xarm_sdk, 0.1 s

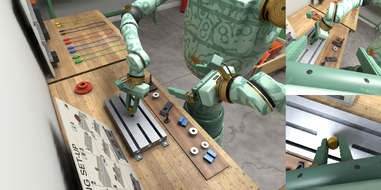R 487 29 85, 29 17 -94, 51 -86 0, 23. L 381 214 327, 14 -91 -38, -96 -22 16, 110. Base. Camera 694 545 688, -33 -65 -69, -88 48 -3
right.set_servo_cartesian([486.8, 28.6, 85.2, 180.0, -19.7, 30.6])
right.set_gripper_position(177)
left.set_servo_cartesian([380.6, 213.6, 327.2, 156.5, -65.6, -55.6])
left.set_gripper_position(850)
base.move(0.0, 0.0, 0.0)

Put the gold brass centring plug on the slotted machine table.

right.set_servo_cartesian([486.2, 28.7, 79.8, 180.0, -19.8, 30.6])
right.set_gripper_position(0)
left.set_servo_cartesian([380.6, 213.7, 327.2, 156.6, -65.6, -55.6])
base.move(-0.1, 0.1, 0.0)
